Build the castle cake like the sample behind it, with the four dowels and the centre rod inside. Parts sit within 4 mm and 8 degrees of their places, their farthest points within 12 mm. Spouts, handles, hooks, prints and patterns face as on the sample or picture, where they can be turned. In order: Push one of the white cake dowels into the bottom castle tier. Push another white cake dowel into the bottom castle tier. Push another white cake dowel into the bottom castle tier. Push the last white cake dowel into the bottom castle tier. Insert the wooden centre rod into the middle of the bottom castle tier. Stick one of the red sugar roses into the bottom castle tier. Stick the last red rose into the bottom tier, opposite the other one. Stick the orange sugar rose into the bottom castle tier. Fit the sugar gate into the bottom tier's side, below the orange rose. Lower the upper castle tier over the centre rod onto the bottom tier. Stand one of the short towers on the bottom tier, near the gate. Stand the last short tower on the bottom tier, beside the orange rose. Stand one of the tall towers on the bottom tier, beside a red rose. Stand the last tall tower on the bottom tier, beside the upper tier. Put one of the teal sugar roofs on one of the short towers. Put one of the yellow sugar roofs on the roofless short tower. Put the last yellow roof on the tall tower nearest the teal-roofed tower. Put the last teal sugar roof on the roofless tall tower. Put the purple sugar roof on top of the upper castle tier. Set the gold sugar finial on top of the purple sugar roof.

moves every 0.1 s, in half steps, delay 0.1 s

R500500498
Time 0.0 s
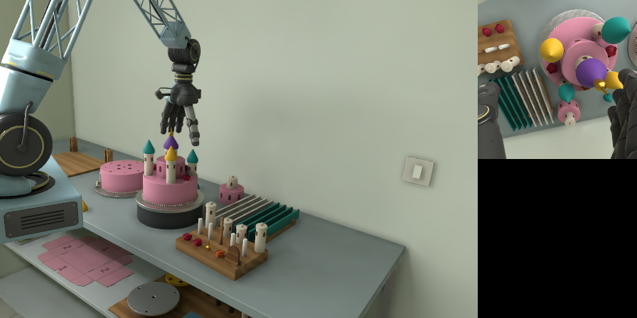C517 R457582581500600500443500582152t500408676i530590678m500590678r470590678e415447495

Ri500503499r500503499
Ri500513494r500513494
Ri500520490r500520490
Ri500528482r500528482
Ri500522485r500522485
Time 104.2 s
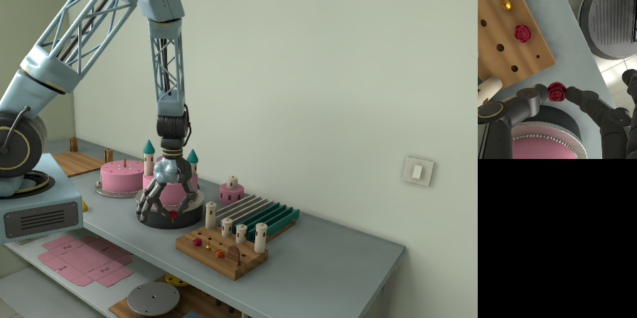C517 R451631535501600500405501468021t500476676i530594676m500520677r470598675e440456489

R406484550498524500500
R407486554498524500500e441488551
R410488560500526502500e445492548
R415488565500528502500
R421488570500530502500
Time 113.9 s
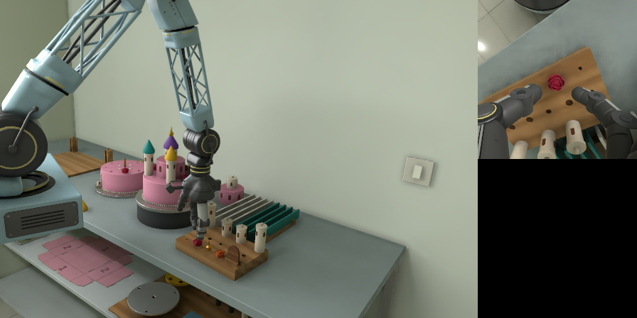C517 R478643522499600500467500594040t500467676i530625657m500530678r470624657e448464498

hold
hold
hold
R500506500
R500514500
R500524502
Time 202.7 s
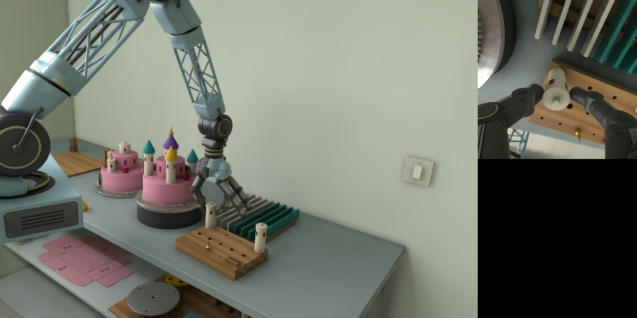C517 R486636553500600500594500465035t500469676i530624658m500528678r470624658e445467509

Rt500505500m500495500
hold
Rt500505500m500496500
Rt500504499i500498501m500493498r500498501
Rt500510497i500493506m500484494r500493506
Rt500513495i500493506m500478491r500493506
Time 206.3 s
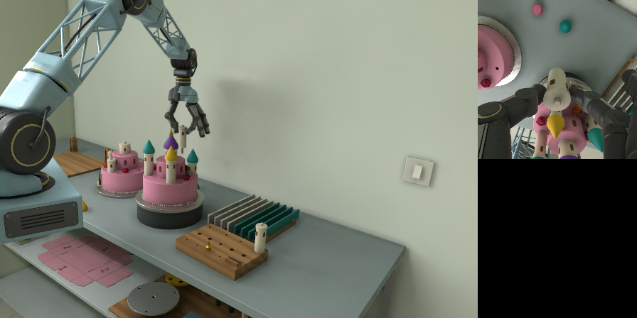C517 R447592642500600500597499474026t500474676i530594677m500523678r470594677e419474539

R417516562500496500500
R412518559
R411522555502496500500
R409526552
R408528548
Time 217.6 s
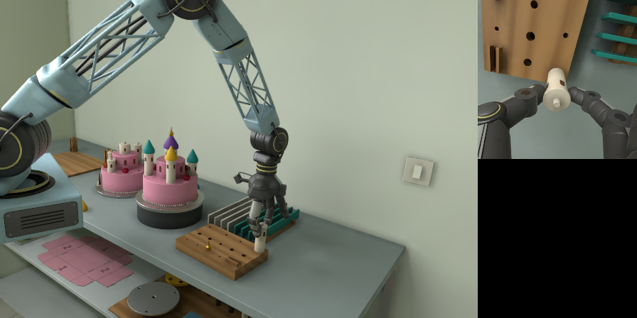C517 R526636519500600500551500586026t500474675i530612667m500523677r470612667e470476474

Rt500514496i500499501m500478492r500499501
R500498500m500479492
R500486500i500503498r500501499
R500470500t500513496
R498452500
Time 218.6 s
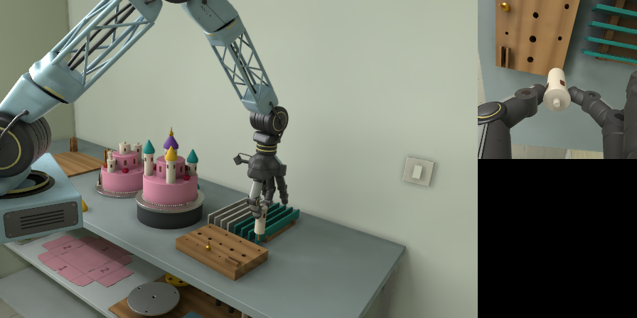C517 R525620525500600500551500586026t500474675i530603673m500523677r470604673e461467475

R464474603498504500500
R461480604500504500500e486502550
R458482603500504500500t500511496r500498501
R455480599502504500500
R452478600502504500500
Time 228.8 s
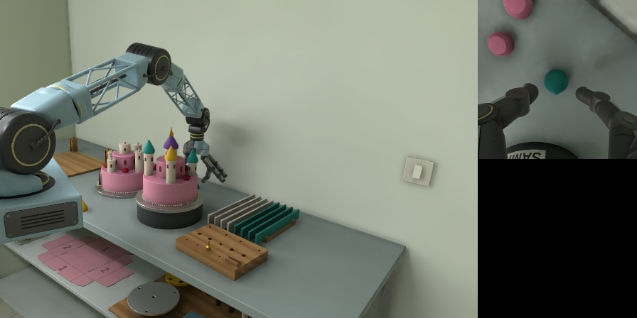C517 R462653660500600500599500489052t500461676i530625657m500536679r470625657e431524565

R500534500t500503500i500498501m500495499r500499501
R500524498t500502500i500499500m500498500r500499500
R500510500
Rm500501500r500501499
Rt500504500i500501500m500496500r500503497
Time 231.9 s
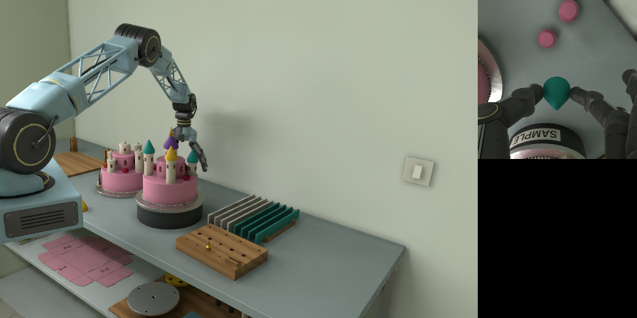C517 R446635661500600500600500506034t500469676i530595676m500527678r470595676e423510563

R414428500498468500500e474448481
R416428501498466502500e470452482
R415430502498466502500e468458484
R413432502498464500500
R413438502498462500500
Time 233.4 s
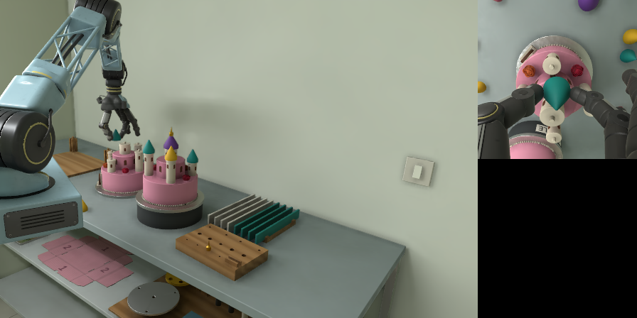C517 R372611663501600499552500585034t500469676i530595677m500527678r470595676e394492561

R487540499e502520512
R498522498
R502510498
hold
hold
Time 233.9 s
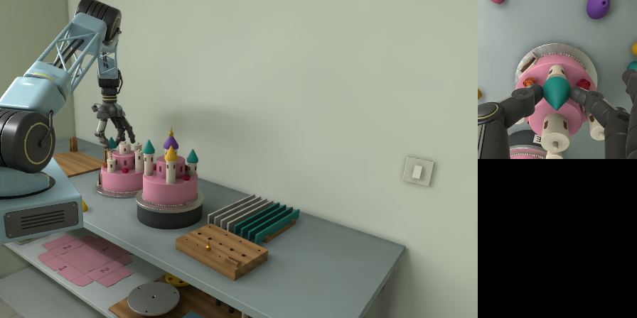C517 R370617662501600499551500586034t500469676i530595677m500527678r470595676e394495563

hold
hold
R500504500
R500510498502500500500
R500512498
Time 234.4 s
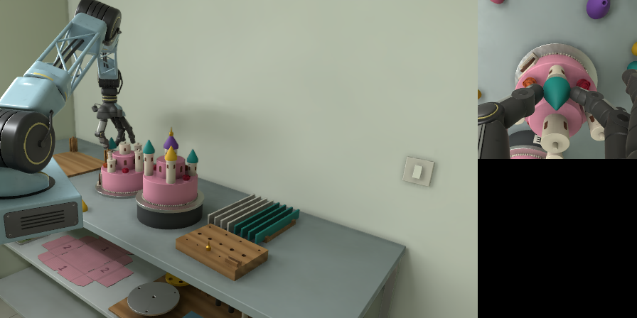C517 R370618662501600499551500586034t500469676i530595677m500527678r470595676e394495563

R500510500
R500512500
R500512500
R500510500
R500510500
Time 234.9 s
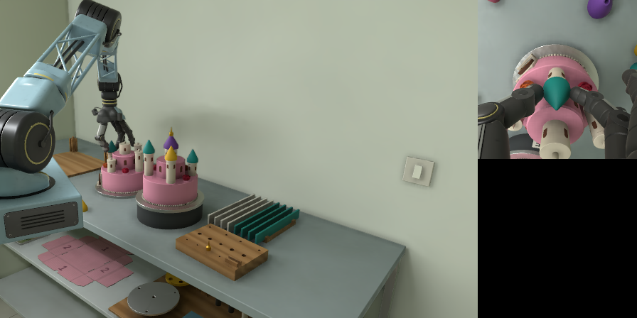C517 R370621662501600500551500586034t500469676i530595677m500527678r470595676e394496563

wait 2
R500500498
hold
Rt500506498m500489497
Rt500502499m500496499
Rt500499500m500501500
hold
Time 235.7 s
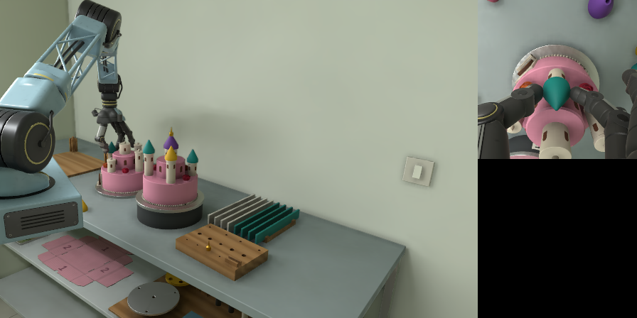C517 R370622662501600500551499586037t500468676i530595677m500528678r470595676e394497564

Rt500499500m500501500
Rt500499500m500501500
Rt500497500m500503500
Rt500492500i500510495m500508500r500510495
Rt500492500i500517491m500508500r500517491
Rt500495500i500519489m500505500r500517490
Ri500516489m500502500r500516489
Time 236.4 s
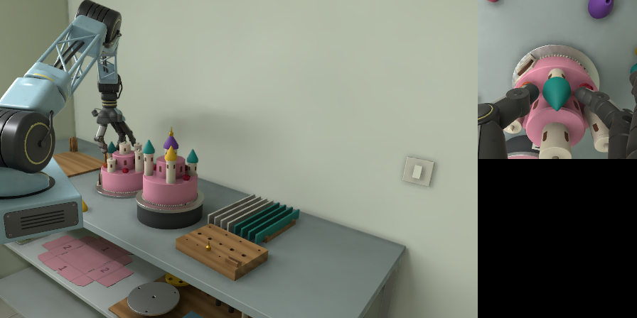C517 R370622662501600500551499586052t500461676i530609669m500537678r470609669e394497564

Ri500512490r500514489
R500498500i500510491r500511491
R500488500i500507494
R500472498
R502446498r500502499
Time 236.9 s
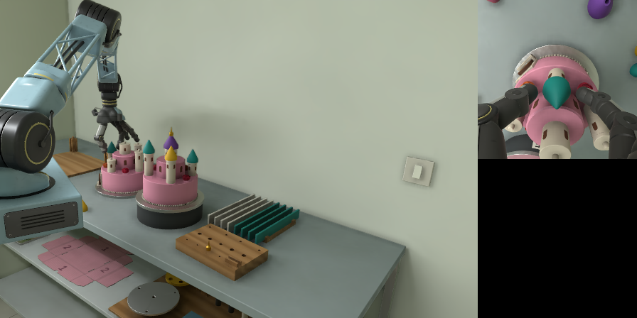C517 R370621663501600500551499586053t500461676i530623658m500537678r470623658e394496564

R502426498i500501499
R499424488
R499432474500498500500
R496448444498496500500
R493462418498492500500
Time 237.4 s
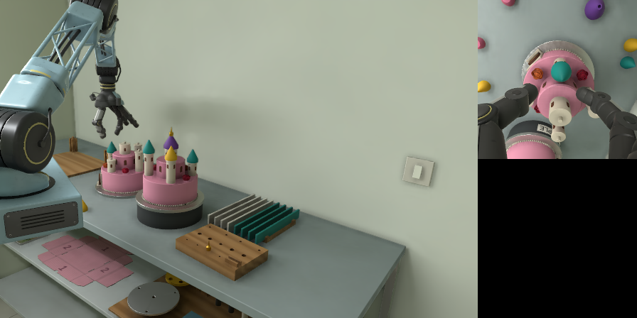C517 R369603659501600501550499587053t500461676i530624657m500537678r470625657e394486557

R492482402500490500500
R490502396500490500500
R490520396498488500500
R491530398498488502500e513462456
R492540402498488502500
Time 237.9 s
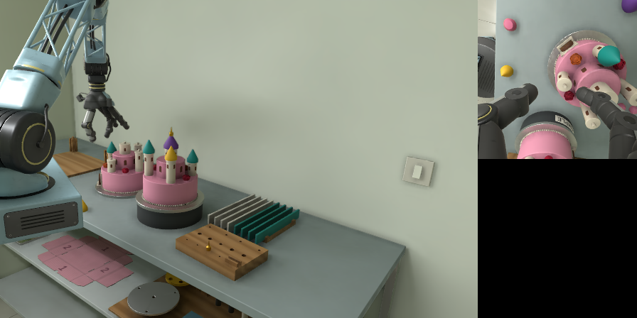C517 R367604629501600501541499591053t500461676i530624657m500537678r470625657e396467538

R492546404498488500500
R491552408498490500500
R490558412498490500500
R495564417498492500500
R494570424498492500500
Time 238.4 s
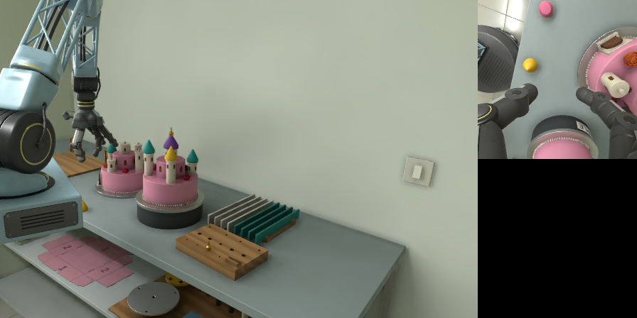C517 R365618605500600501532499595053t500461676i530624657m500537678r470625657e395463533

R492580432498494500500
R494586440498496500500
R496584454500496500500
R497576468
R496556480500498500500
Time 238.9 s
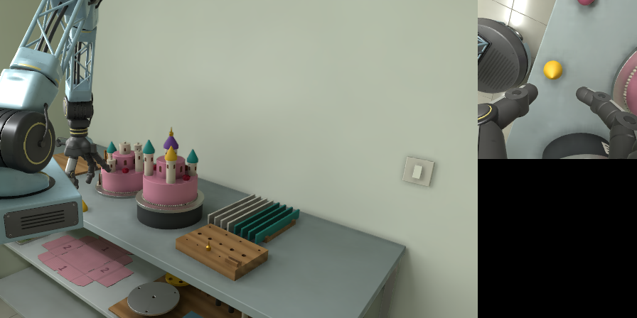C517 R363640590500600500527500596053t500461676i530624657m500537678r470625657e390469542

R498536490
R501516496
hold
hold
hold
R499506504
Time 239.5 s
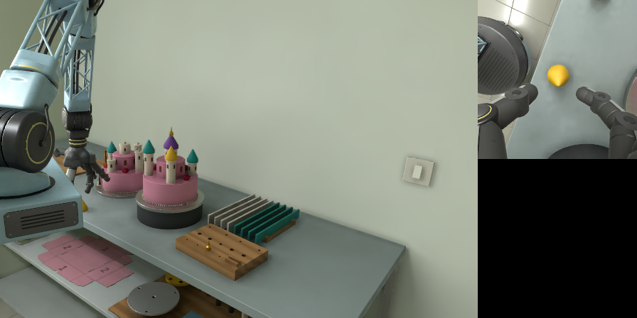C517 R363645589500600500527500596053t500461676i530624657m500537678r470625657e388472545

R499516506
R499530504
R498540502
R500544500
R500544500t500501500m500498500
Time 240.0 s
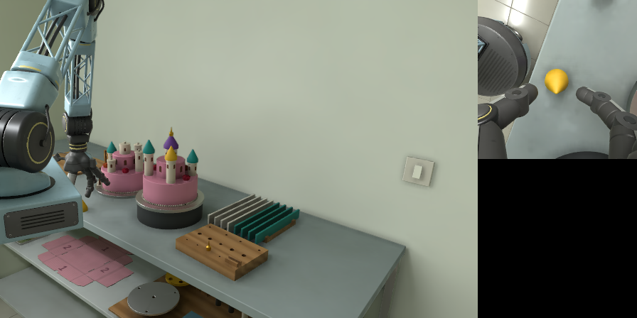C517 R363652590500600500527500596053t500461676i530624657m500537678r470625657e386478551

R500534500i500500501m500497499
R502522500t500504499i500499502m500493498r500498502
R500510500t500502500i500500501m500499500r500500499
Rt500502500i500499501m500497500r500499500
Rt500500501m500502501r500501499
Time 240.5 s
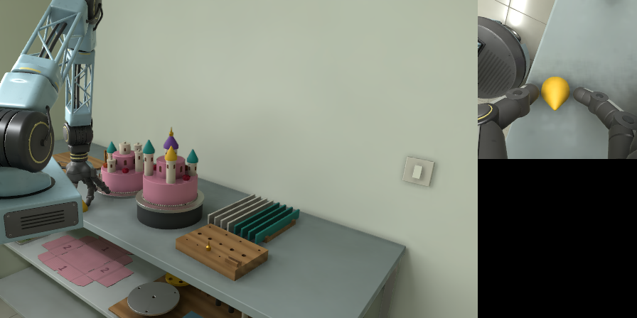C517 R363659590500600500527500596046t500463675i530624657m500532677r470623658e383482554

Rt500501500m500498500
Rt500505500i500498501m500493499r500502498
Rt500508498i500494505m500488497r500497502
Rt500509498i500491507m500487497r500493506
Rt500509498i500492506m500490497r500493506
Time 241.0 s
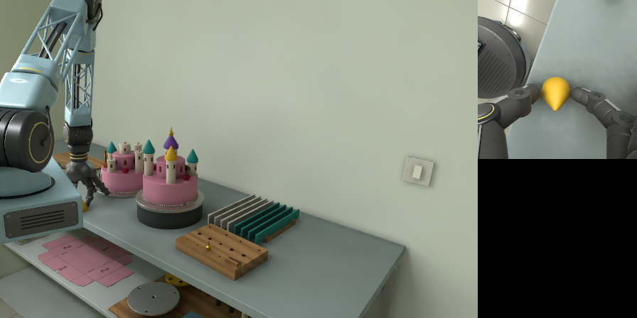C517 R363659590500600500527500596036t500467675i530617663m500526676r470617664e383482554

Ri500495504m500491498r500495504
Rt500505499m500495499
Rr500499500
Rt500504500i500502498r500501499
Rm500494499r500501499
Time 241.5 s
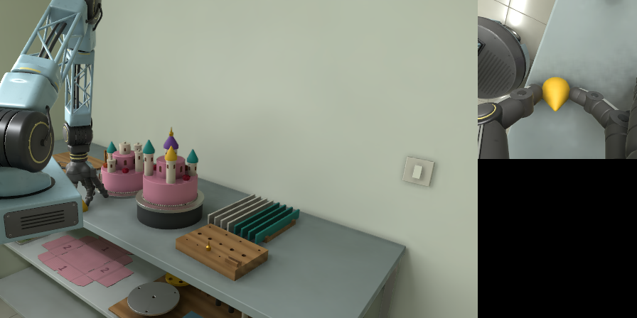C517 R363659590500600500527500596034t500468675i530610669m500526677r470610669e383481554

Rt500505499r500497502
R500498500t500504499i500498501m500495499r500498501
R500488500
R500472500e519482484
R502444502
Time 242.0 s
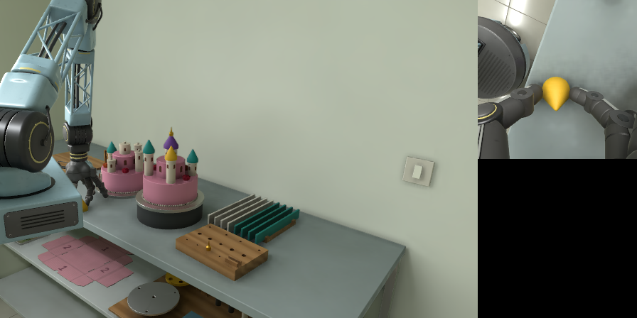C517 R363658590500600500527500596035t500468675i530609669m500526677r470608670e383481553

R504420507500496500500
R505404513500490500500
R506398521500486500500
R511398534500476500500i500501499m500494499r500501499
R516406548498466500500
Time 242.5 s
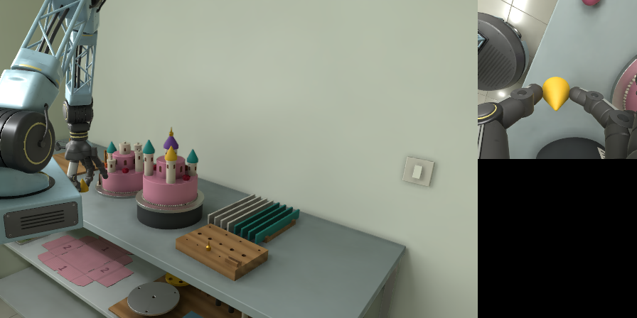C517 R364637593500600501521499598035t500468675i530608669m500526677r470608669e392468540

R521422561498452500500
R523440571498440500500
R523460573500434500500
R523474573500432500500e558536523
R523482571500432500500e555542527
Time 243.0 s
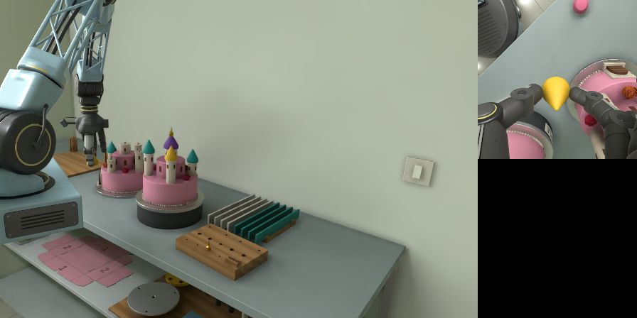C517 R369618609500600501474499597035t500468675i530609668m500526677r470609668e406467535

R523486571500434500500e549544529
R521486573502436500500e543546530
R521488573502438500500
R519496563502452500500
R514506546502470500500
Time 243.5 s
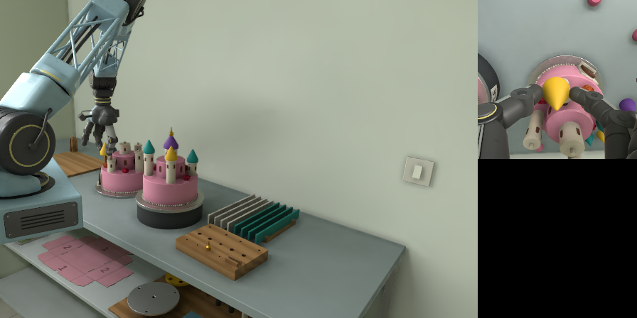C517 R375613629500600500423499563035t500468675i530609668m500526677r470609668e419479543

R507518525502484500500
R504524509
R502516502
hold
hold
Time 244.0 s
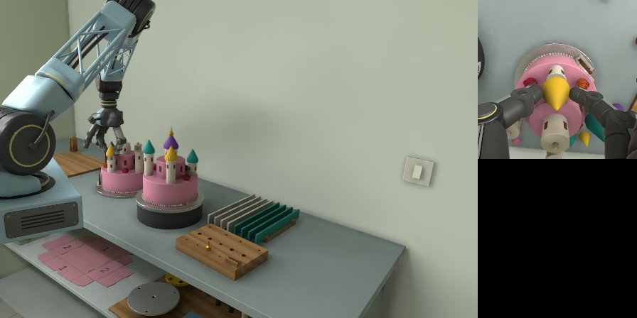C517 R377617636499600501414499551035t500468675i530609668m500526677r470609668e422485548

hold
hold
R500506500500500502500
R502512500501500504500
R502514500501500504500
R502514500
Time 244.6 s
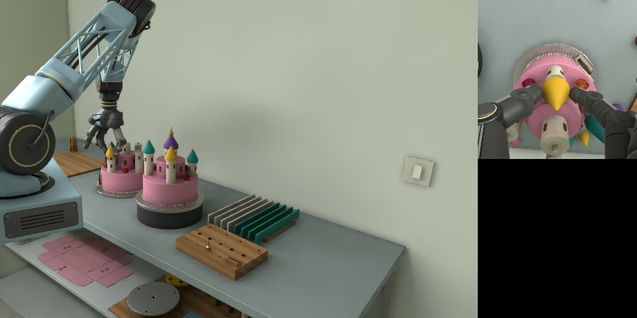C517 R377619636498600502414497551035t500468675i530609668m500526677r470609668e423486548

R500512498
R500512498
R500510500
R500510500
Rm500493498
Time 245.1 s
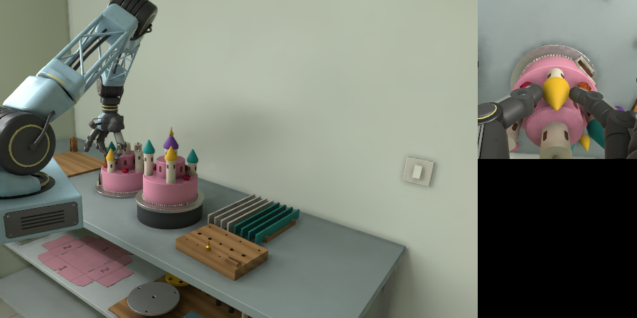C517 R377622636497600502414497551035t500468675i530609668m500526677r470609668e423488549

hold
Rt500506499i500497502m500491497r500497502
Ri500495503m500490497r500495503
Rt500505499m500492498
Rt500502500i500501500m500497500r500501500
Rt500499500i500504498m500501500r500504498
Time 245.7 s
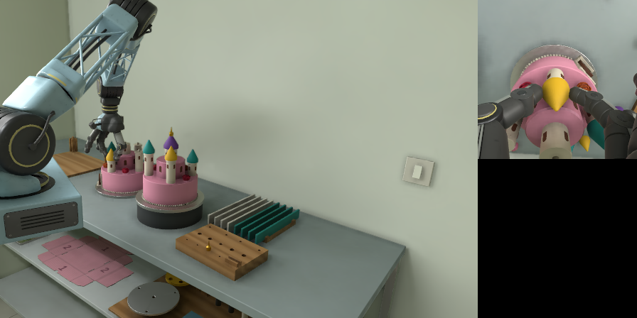C517 R377622636497600502414497551035t500468675i530607670m500526677r470607670e423488549

hold
Rt500499500m500501500
Rt500499500m500501500
Rt500497500m500503500
Rt500492500i500505496m500509500r500505496
Rt500492500i500510493m500510500r500510493
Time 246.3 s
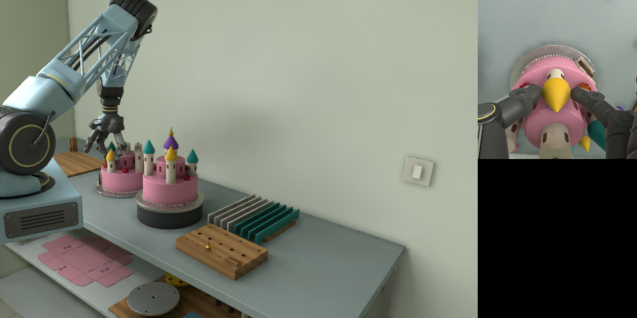C517 R377623636497600502414497551039t500466675i530609669m500528677r470609669e423488549

Rt500495500i500512491m500507500r500512491
Rt500499500i500510492r500510492
R500488500i500505495m500500501r500505495
R500476500i500505496r500505496
R502456498i500503497r500503497
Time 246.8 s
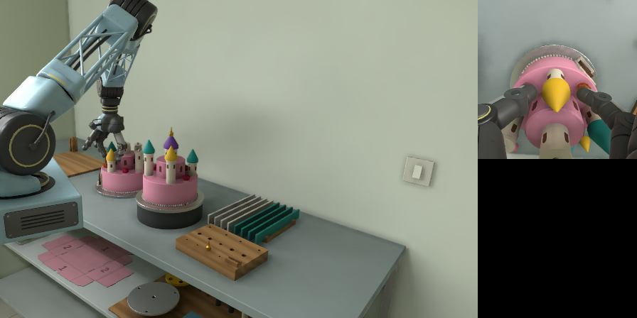C517 R377622636497600502414497551054t500460675i530620661m500537678r470620661e423488549

R502442498
R500438500i500505496r500505496e506478478
R500442500498500500500i500505496r500503497e505482483
R503458504
R504470509500496500500r500505496
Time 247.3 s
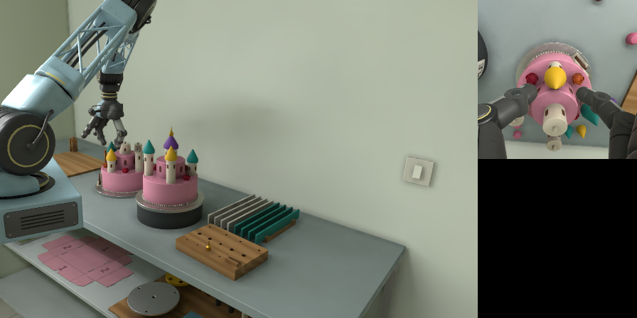C517 R377607636497600502414497551053t500460675i530623659m500537678r470620661e423481543

R508470521500488498500r500503497
R513462534498480498500
R517454541498472498500r500505496
R518452545499468496500r500503497
R518452545499470496500
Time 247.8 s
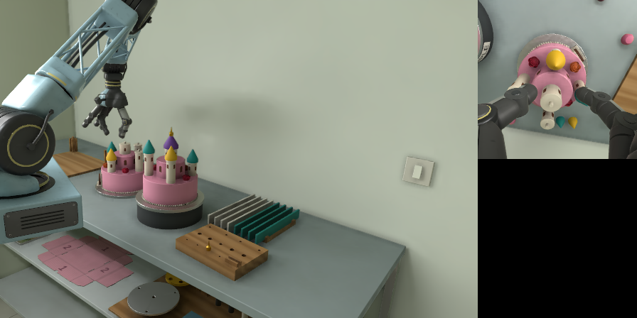C517 R380597644498600500406498535053t500460675i530624657m500537678r470620661e424484545

R515458542500474498500r500505496
R510478529500482498500r500503497
R505498515
R501512506502498500500r500505496
R500520500r500505496
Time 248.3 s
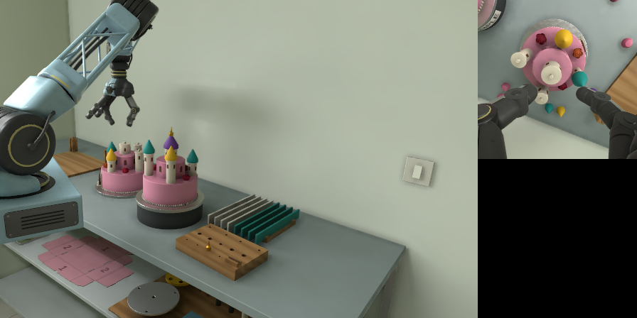C517 R383590651500600499402500519053t500460675i530624657m500537678r470619662e424487548

R502514500r500508493
R500504500r500504496
hold
R500500498
R502500498
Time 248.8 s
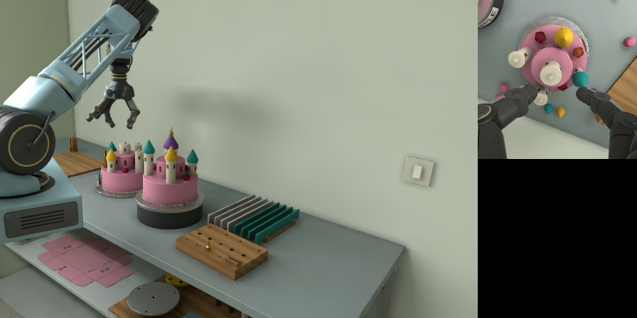C517 R383593652500600500402500519053t500460675i530624657m500537678r470624657e424488549

R504500499
B500500501
hold
B500500502
R502500500 B500500503
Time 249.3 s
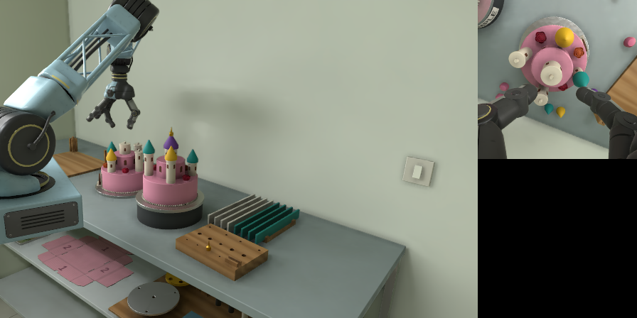C517 R383593652500600500402500519053t500460675i530624657m500537678r470625657e424488549

R506500499 B500500504
R508498498 B500500504
R510498498500502500500 B500500504
R510500498 B500500504
R512500498500502500500 B500500505
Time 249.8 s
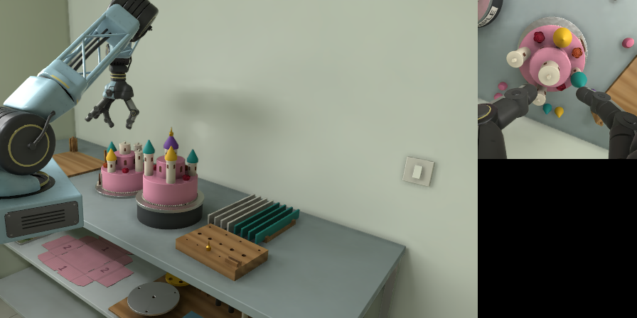C517 R382593652500600500402500518053t500460675i530624657m500537678r470625657e423488549

R514500499 B500500506
R516498499500502500500 B500500507
R516498499 B500500507
R516500499500504500500 B500500507
R520500498e513502495 B500500508
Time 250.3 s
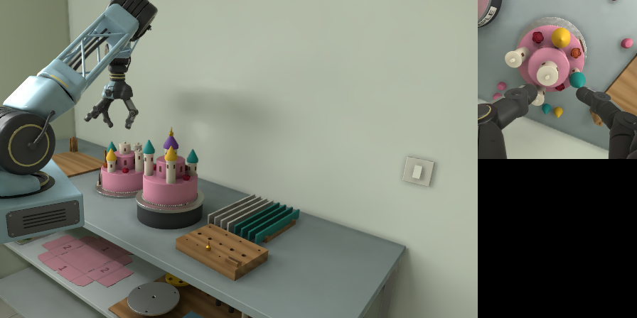C517 R381593652500600500401500517053t500460675i530624657m500537678r470625657e423487549

R522500497500502500500e513502495 B500500509
R522500497500502500500e511500496 B500500509
R524498497500504498500e511500494 B500500509
R526498497500504500500e511498494 B500500510
R526500497500504500500e511498494 B500500511
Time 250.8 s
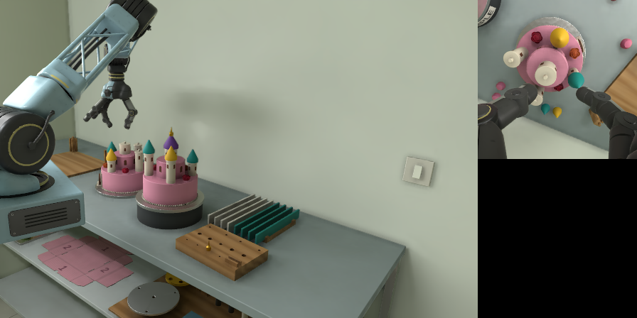C517 R380593652500600500401500517053t500460675i530624657m500537678r470625657e423488550

R528500498500504500500 B500500511
R530500498500504500500 B500500511
R532500497500504500500 B500500512
R532498495500504500500 B500500513
R532498497500506500500 B500500513
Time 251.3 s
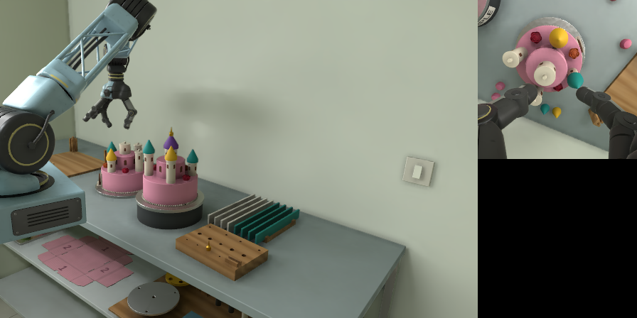C517 R380593652500600500401500517053t500460675i530624657m500537678r470625657e422487550

R536500497500506500500 B500500514
R538500498500506500500 B500500514
R536500497 B500500514
R538500496500504500500 B500500515
R542500495500506500500 B500500516
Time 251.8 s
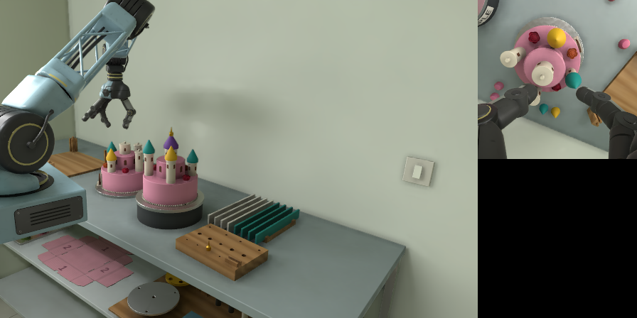C517 R378593652500600500401500516053t500460675i530624657m500537678r470625657e421486550

R544498497500508500500 B500500516
R544500497500506500500 B500500516
R544500497500506500500 B500500516
R546500496500506498500 B500500517
R548498496500506498500 B500500518
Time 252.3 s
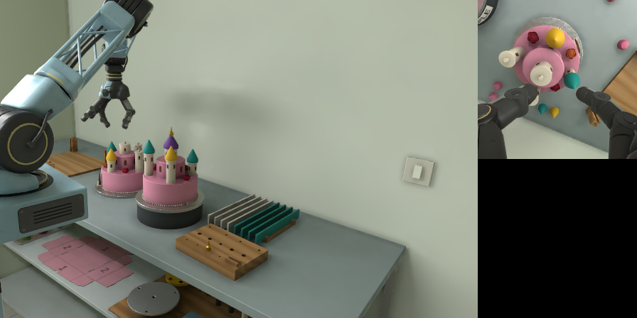C517 R378593652500600500401500516053t500460675i530624657m500537678r470625657e419485550

R548500496500506500500 B500500518
R548500496500508500500 B500500518
R550500496500508500500e526500488 B500500519
R550498496500508500500e528502488 B500500519
R554500497500508500500 B500500520
